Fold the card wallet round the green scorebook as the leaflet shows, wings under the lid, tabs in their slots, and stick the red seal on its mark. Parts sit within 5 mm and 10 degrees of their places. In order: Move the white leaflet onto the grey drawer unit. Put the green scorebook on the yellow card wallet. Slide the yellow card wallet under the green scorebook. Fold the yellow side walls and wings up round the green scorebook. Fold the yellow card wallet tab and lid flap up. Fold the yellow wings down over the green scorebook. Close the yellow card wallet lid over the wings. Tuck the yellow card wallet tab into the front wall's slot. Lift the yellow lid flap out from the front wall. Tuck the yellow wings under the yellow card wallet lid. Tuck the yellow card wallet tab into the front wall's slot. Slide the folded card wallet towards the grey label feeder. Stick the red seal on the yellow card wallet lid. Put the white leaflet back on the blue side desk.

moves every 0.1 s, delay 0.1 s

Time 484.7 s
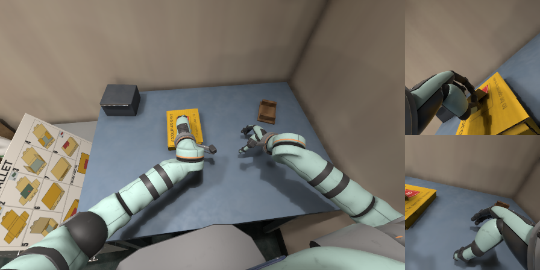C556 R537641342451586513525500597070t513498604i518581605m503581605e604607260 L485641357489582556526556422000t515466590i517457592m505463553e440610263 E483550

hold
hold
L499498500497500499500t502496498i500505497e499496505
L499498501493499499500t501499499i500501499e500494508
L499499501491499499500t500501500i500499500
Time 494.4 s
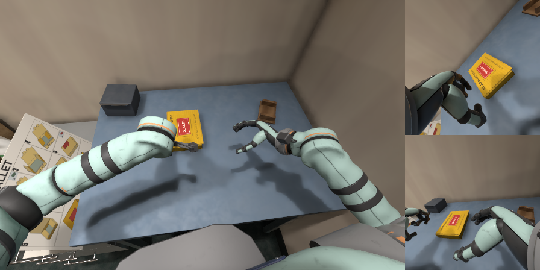C556 R525617324416554496501509600070t513498604i518581605m503581605e598612239 L476626328500600499514499401022t514485590i514436591m505464562e414595272 E483550

R491521483508507511500e454515447
R494517487506508508500e460508457
R497511491504507504500e471503472
R499505496502504502500e485501486
hold
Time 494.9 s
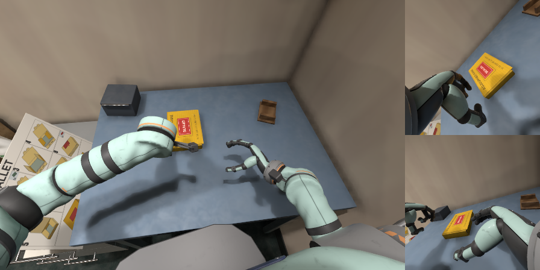C556 R522626318409540512512498599070t513498604i518581605m503581605e581616220 L476626328500600499514499401022t514485590i514436591m505464562e414595273 E483550

R500499499
L500499499
hold
B497500498
B486499493
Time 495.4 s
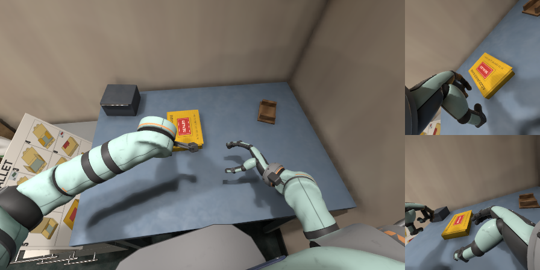C556 R521626318409540512512499599070t513498604i518581605m503581605e581616219 L476626328500600499514499401022t514485590i514436591m505464562e414595272 E483550

B472499486
B460499479
B450498474
B444498471
B441499469
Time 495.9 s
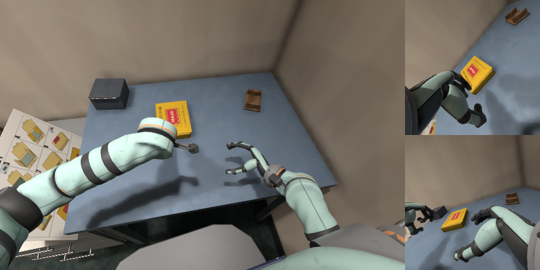C556 R522626317409540512512498599070t513498604i518581605m503581605e582616214 L477626327500600499514499401022t514485590i514436591m505464562e416596270 E483550

B444499471
B451499474
B460499479
B473499486
B487499493
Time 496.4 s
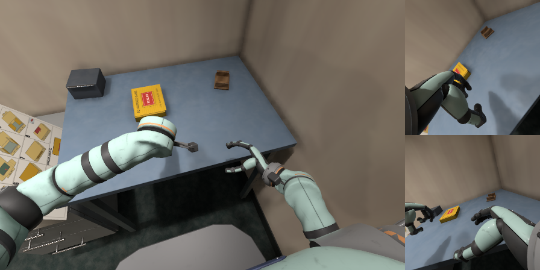C555 R521626319409539512512498599070t513498604i518581605m503581605e580616220 L476625329500600499514499401022t514485590i514436591m505464562e414596274 E483550

hold
hold
hold
hold
hold
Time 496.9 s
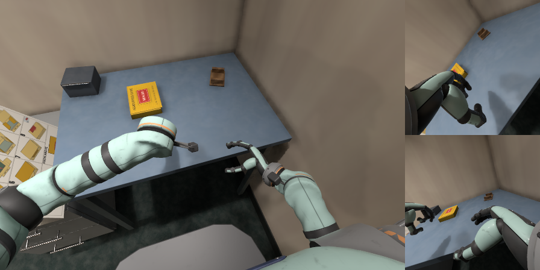C556 R522626318409540512512499599070t513498604i518581605m503581605e581616219 L476626328500600498514498401022t514485590i514436591m505464562e414595271 E483550

hold
hold
hold
E505500
E526497
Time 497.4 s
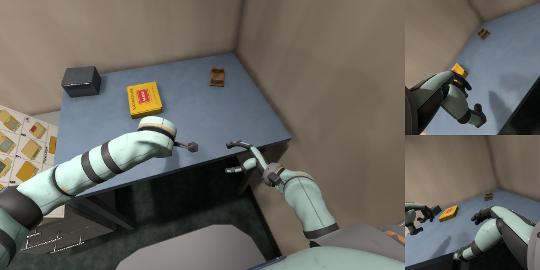C556 R522626318409540512512499599070t513498604i518581605m503581605e581616219 L476626328500600499514499401022t514485590i514436591m505464562e414595272 E483550

E558493
E590489
E611487
E614487
E599489
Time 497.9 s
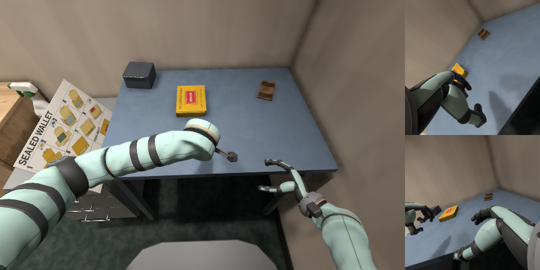C553 R553627301421540546550499587070t513498604i518581605m503581605e569617188 L515626329499600499475499403022t514485590i514436591m505464562e436596301 E506547

E567492
hold
hold
hold
hold
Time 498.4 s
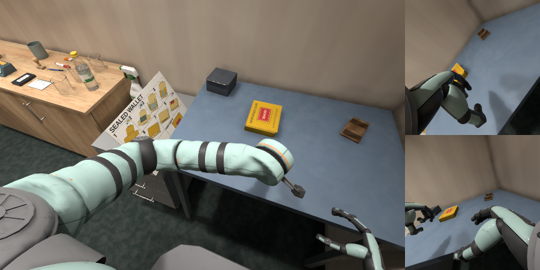C551 R571628282437540567573499569070t513498604i518581605m503581605e554618169 L543627319499600499448499415022t514485590i514436591m505464562e459597316 E523546

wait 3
Lt500501502i500498503m500500502
Lt500505508i500492510m499498513
Lt501515513i502483513m498486531
Lt501522511i503479509m498460539
Lt501520505i504487504m499451528
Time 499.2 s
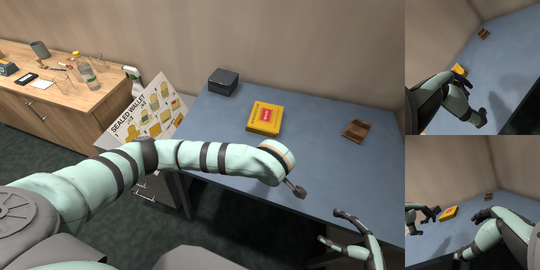C551 R571628282437540567573499569070t513498604i518581605m503581605e554618169 L543627319499600499448499415052t515499604i515418605m504450595e459597316 E523545

Lt498511500m500466511
Lt498504499i502498500m500481501
Li501498499m500492499
Lt499499500i500501500m500498499
L492498504500496498500t500496502i500502501m500502500
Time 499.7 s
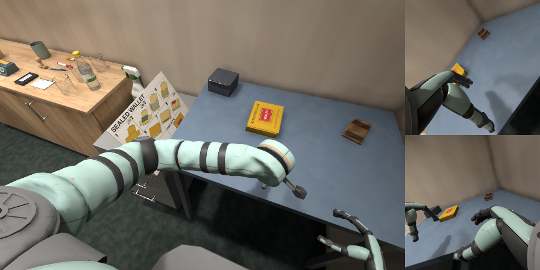C551 R571628282437540567573499569070t513498604i518581605m503581605e554618169 L543627319499600499448499415081t513510604i518414605m503412605e459597316 E523545

L482498511500490494500t500497501i500499500m500501500
L472497519500486492500t500496501m500501500
L463497526501485492500t500490502i500503501m500503500
L459497529501486493500t500498500i500502500e458500501
L459497530500486493500t500498499i500503500m500505500e458496501
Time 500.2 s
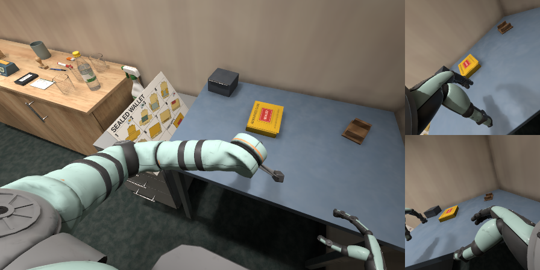C551 R571628282437540567573499569070t513498604i518581605m503581605e554618168 L528626331512599501470505405072t513501606i518417606m503416605e442599315 E523545

L460497530500486493500t500500499i500500499m500505500e460496498
L460498529501486493500t500498500i500500499m500505500e461496496
L460498529501486493500t499496500i500504498m500505500e462494494
L460497529500486493500t500494500i500497499m500502500e464493493
L460497529500485492500t500501500i500492498e466492492
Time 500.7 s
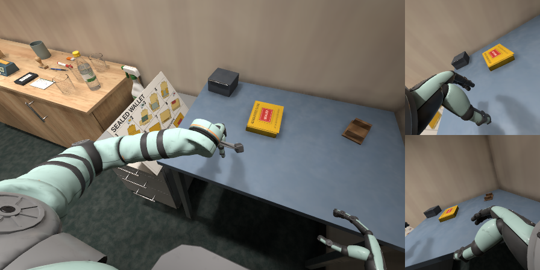C551 R571627282437540567573499569070t513498604i518581605m503581605e554618168 L506625348526596506497507400062t513498605i517423607m503423605e420596313 E523545

L460497529501485492500t500498500i500497499m500505500e468491491
L460497529501486493500t500497500i500507499
L460497528501486493500i500510500m500505500
L461497528501486493500t500497500i500509500m500505500
L460497529500486493500t500496500i500504500m500505500
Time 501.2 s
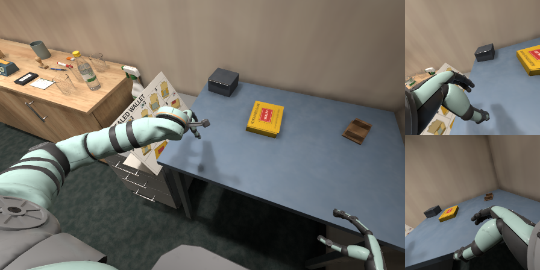C551 R571627282437540567573499569070t513498604i518581605m503581605e554618169 L484624364537592515525506403054t513495605i517427606m503429605e404591308 E523545

L461497529500486493500t500492500i500508500m500505500e481489493
L461496528501485493500t500496500i500504500m500505500e484489494
L461496528501485493500t500497500i500504500m500504500
L461496528501486492500t500497500i500504500m500503500
L461497528501486492500t500496500
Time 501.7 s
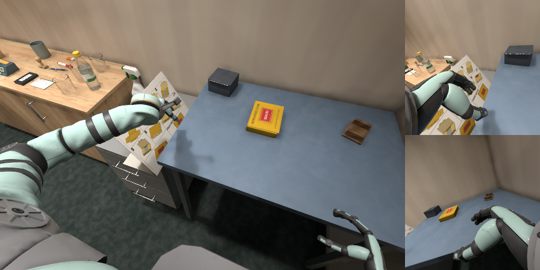C551 R571628282438540567573499569070t513498604i518581605m503581605e554618168 L463623381544586526550500414041t513489605i517434606m503436605e396586304 E523545

L461497528501486493500t500498500m500501500
L461497528501485493500t500492499i500506499m500503499e496494500
L462496528501485493500t500499500i500501500m500500499
L462496528501486493500m500499500
L462496528501486493500
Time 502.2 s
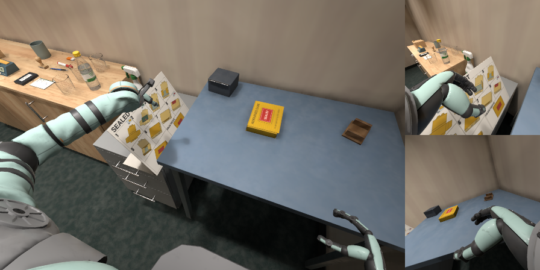C551 R571628282438540567573499569070t513498604i518581605m503581605e554618168 L441622398548579539571492430034t513484605i517438606m503437605e394583303 E523545

L461496528501485493500t500501500
L462497528500485493500
L466497526500486493500
L471497521501486493500
L478497515501485493500
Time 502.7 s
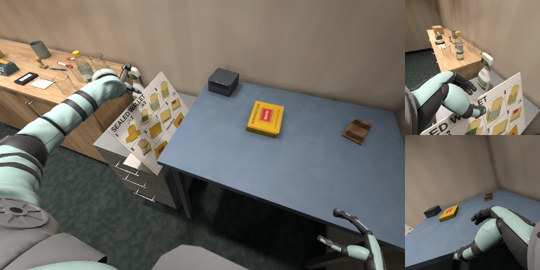C551 R571628282438540567573499569070t513498604i518581605m503581605e554618168 L421621414547572552585480452036t513485605i517437606m503436605e399583308 E523545

L486497510501485493500
L493497505501490496500
L499498501500496499500
L501498499
hold
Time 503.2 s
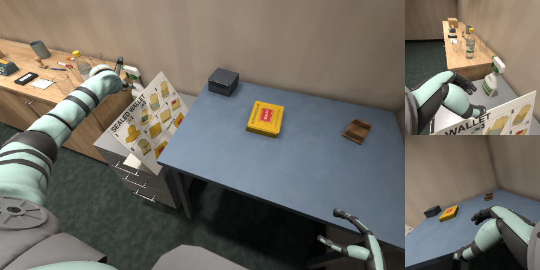C551 R571627282438540567573499569070t513498604i518581605m503581605e554618168 L417621417543568559590474465036t513485605i517437606m503436605e402583310 E523545

hold
hold
hold
L502497498
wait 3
L502505499t500498499i500503499e501500501
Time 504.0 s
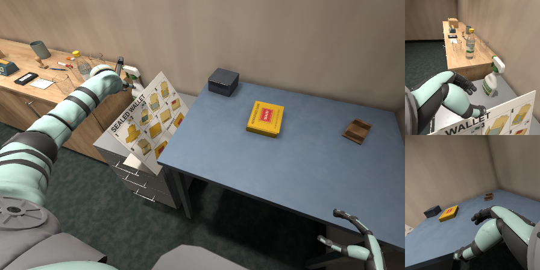C551 R571627282438540567573499569070t513498604i518581605m503581605e554618168 L417621417543568559590474465036t513485605i517437606m503436605e402584310 E523545

L505513500t500492499i500506499m500502500
L508520500t500497500i500503500
L511524499t500497500i500503500m500505500
L512523498m500505500
L511519498t500494499i500504499m500502500
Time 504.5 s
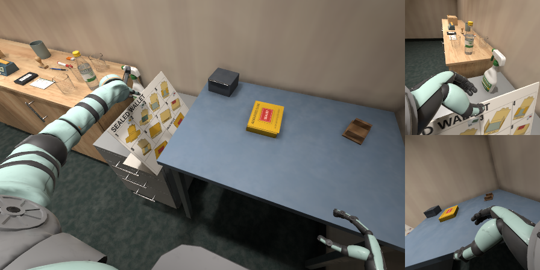C551 R571627282438540567573499569070t513498604i518581605m503581605e554618168 L421632417543568559590474465026t513480604i517442605m503441605e406588311 E523545

L508512498t501487497i500509498m500503499
L506507498t499500500i501500500m500501500
L504503498t500504501i501497501
hold
L500498499t500503501
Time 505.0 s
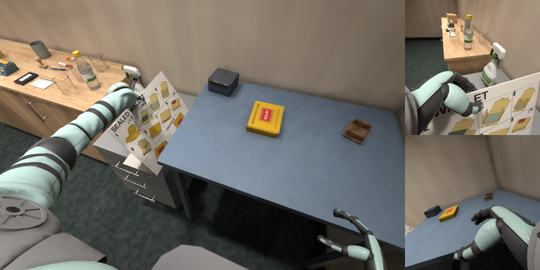C551 R571627282438540567573499569070t513498604i518581605m503581605e554618168 L424637417543568559590474465023t513478604i518443605m504442605e409590311 E523545

hold
Lt500498500i500502500m500502500
Lt500495500i500505500m500505500
Lt500495500
Lt500496500i500505500m500505500
Lt500496500i500505500m500505500
Lt500496500i500505500m500505500
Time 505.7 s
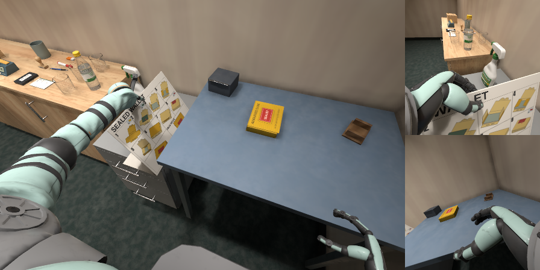C551 R571627282438540567573499569070t513498604i518581605m503581605e554618168 L424637417543568559590474465012t513474604i518449605m504448605e409590311 E523545

Lt500496500i500505500m500505500
Lt500496500i500505500m500505500
Lt500495500i500506500m500505500
Lt500499500i499504500m500503500
Lt501488495i499508496m500503498
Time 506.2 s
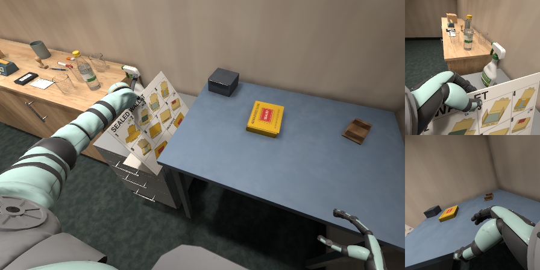C551 R571627282438540567573499569070t513498604i518581605m503581605e554618168 L424637417543568559590474465001t513469605i518455606m504456605e409590311 E523545

Lt503476488i498516491m500506496
Lt504468481i498521487m501508494
Lt504470483
Li498522487m500509495
Lt503472484
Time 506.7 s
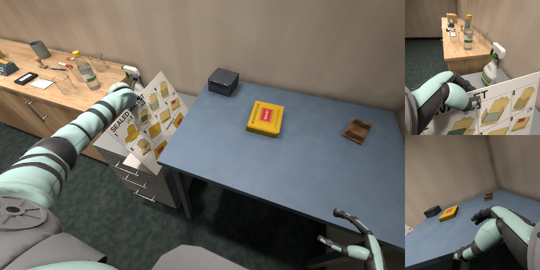C551 R571627282438540567573499569070t513498604i518581605m503581605e554618168 L424637417543568559590474465000t514466603i518456605m505457604e409590311 E523545

hold
L502496498
L511490495
L519481491
L515466491e490493498
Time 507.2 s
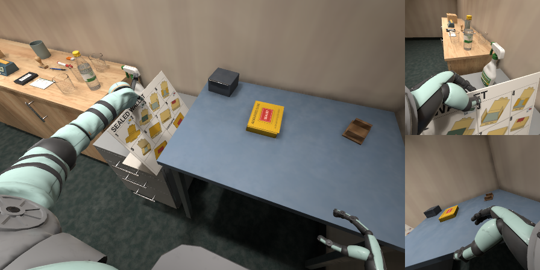C551 R571627282438540567573499569070t513498604i518581605m503581605e554617168 L427635415543568559590474465000t513466603i517456605m501458604e408591310 E523545

L508451493e487485500
L504445494e488483502
L504445494e491483504
L505446494t504470483i498520489m503510494e493483505
L506445495e495481507
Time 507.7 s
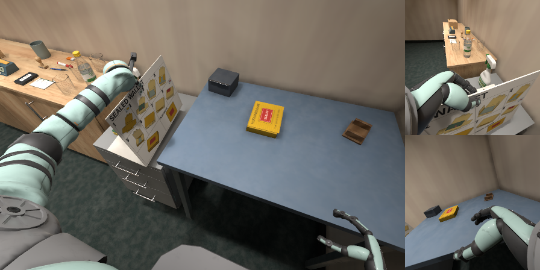C551 R571627282438540567573498569070t513498604i518581605m503581605e554617168 L431610412543568559590474465000t512466604i517457604m501457604e402582311 E523545

L508446495e498481508
L510446494500501500500e501481509
L513447493500506500500e500481508
L516448493500512500500e499480507
L521451491500514500500
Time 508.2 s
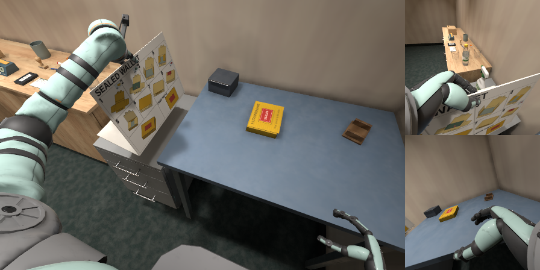C551 R571628282438540567573499569070t513498604i518581605m503581605e554618168 L436582410546568556588474459000t512466604i518457605m501457604e401572315 E523545

L526455488500514500500
L532461485500514500500
L536466483500514499500
L539472481500515499500
L542478479500515500500
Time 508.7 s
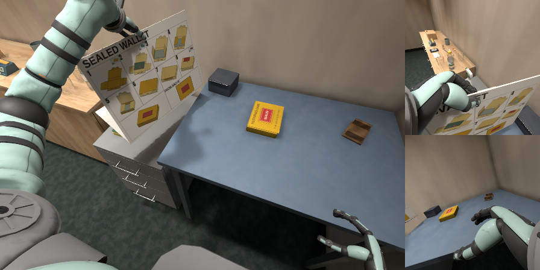C551 R571628282438540567573499569070t513498604i518581605m503581605e554618168 L453562402560568542574474438000t512466603i518457605m501457604e405565320 E523545

L543484478500514500500
L544488477500514499500
L544491475500515500500
L544494474500515500500m503511494
L545497474500514499500
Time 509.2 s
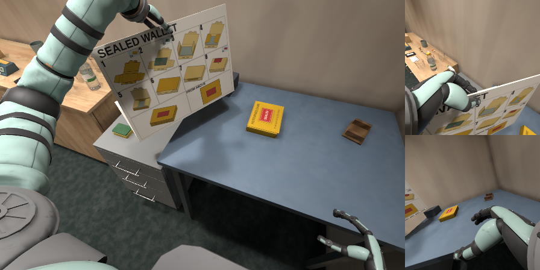C551 R571628282438540567573499569070t513498604i518581605m503581605e554617168 L477555390568569525554475420000t512466603i518457605m501456604e412563324 E523545

L544498474500514499500e520506508
L543500473499515500500e522507508
L543502473499515500500
L543503473500514499500
L542503472500514499500
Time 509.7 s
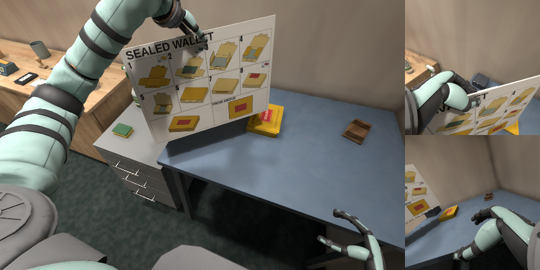C551 R571628282438540567573499569070t513498604i518581605m503581605e554617168 L502557375572569505531475408000t512466603i518458605m502456604e423566328 E523545

L541504471500514500500
L541506472500514500500e527510504
L541507472500515499500e529513502
L540508471500514499500t505471484m502512493e528511501
L539510471500514500500e527510500
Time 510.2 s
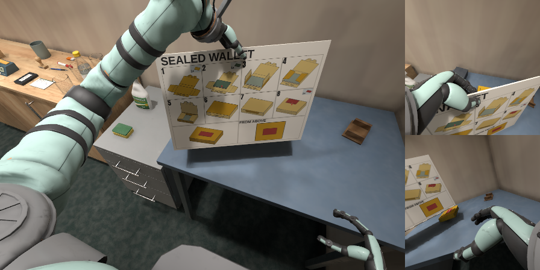C551 R571628282438540567573499569070t513498604i518581605m503581605e554617168 L525561359571568486505475403000t512466603i518457605m502456604e437570330 E523545

L536510473500513500500e526510499
L521505483500508500500m499511494
L506500493
hold
hold
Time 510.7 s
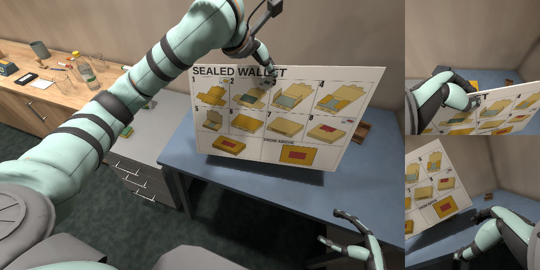C551 R571627282437540567573499569070t513498604i518581605m503581605e553617168 L537565350568569475491475404000t512466603i518458605m506456605e444573330 E523545

hold
hold
L499498499
L498499499t506471484m499512493
hold
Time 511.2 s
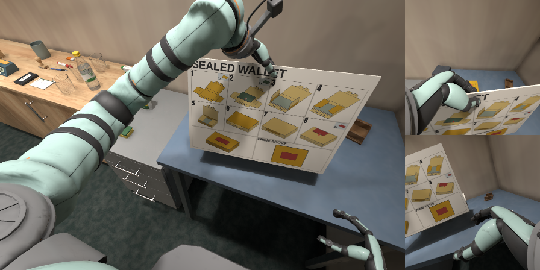C551 R571627282437540567573499569070t513498604i518581605m503581605e554617168 L537565350568569475491475404000t512466603i518458605m505456605e444573330 E523545

hold
hold
L506500493500503500500m502513492
L513503485500505500500
L520508478500505500500
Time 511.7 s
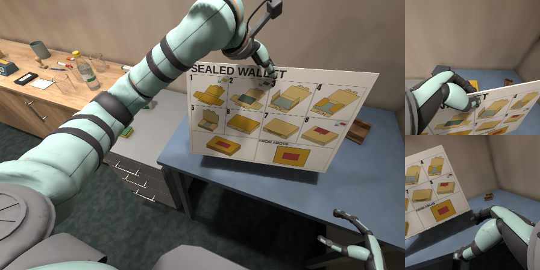C551 R571627282438540567573499569070t513498604i518581605m503581605e554617168 L539566348567569473488475404000t512467604i518458605m503456604e446574329 E523545

L524512474500505499500
L525515473500505499500
L523519474499505500500
L517521479500505500500e513518490
L511520485500505500500
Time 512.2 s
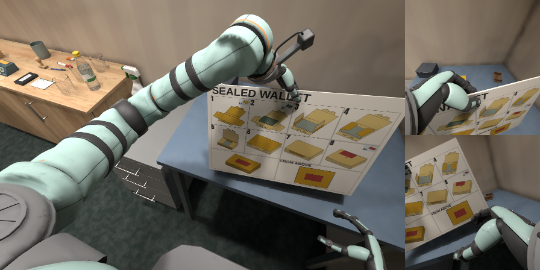C551 R571628282438540567573499569070t513498604i518581605m503581605e553617168 L551575335565569467479474406000t512467604i518458605m503456604e455581326 E523545

L505516490500506500500
L502511495500505499500
L500510499500503499500
L501512503
L508512516500502500500
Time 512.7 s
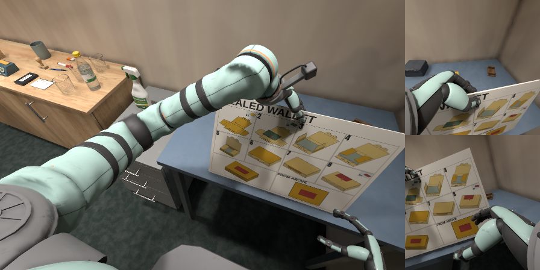C551 R571628282437540567573499569070t513498604i518581605m503581605e554618168 L554585331562568462471475408000t512467604i518458605m503457604e455587323 E523545

L515512529500505500500
L517515533500506500500
L516514530500505500500
L509507518t505470483m501510494
hold
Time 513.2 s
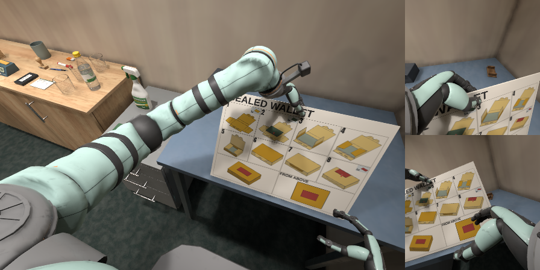C551 R571628282438540567573499569070t513498604i518581605m503581605e553617168 L562592346558568456463474411000t514467604i518457605m503459603e462585322 E523545

L498499500
hold
Lt502477489i498516492m499508496
Lt500492497i499506498m499502499
Lt500501500i500499500m500499500
Lt500501500i500499500
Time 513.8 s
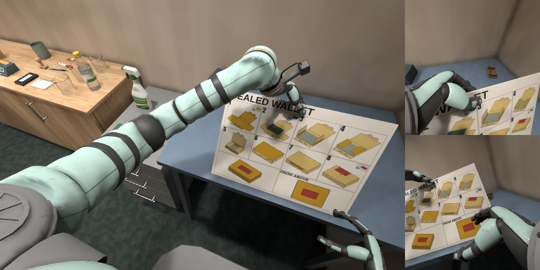C551 R571628282437540567573499569070t513498604i518581605m503581605e554618169 L562592347559568456463474411000t515468604i518456606m504457604e462585323 E523545

Lt500501500i500498500m501498500
Lt500501500i500498500m501498500
Lt499505499i500493499m501494500
Lt498512500i500488500m500488501
Lt498512500i500489500m499488501
